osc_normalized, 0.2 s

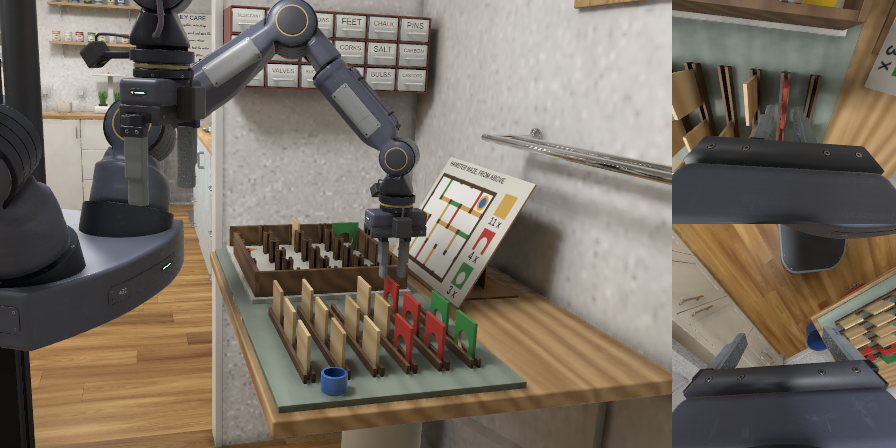R 321 -230 1124, 0 0 -100, 0 100 0, 110. L 525 317 884, 0 0 -100, 88 48 0, 27. Base. Camera 676 -943 1265, -20 95 -22, 98 22 4

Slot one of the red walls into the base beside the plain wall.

[0.000, 0.000, 0.000, 0.000, 0.000, 0.000, -1.00, 0.004, -0.006, -0.116, -0.003, -0.003, -0.008, 0.51, 0.000, 0.000, 0.000]
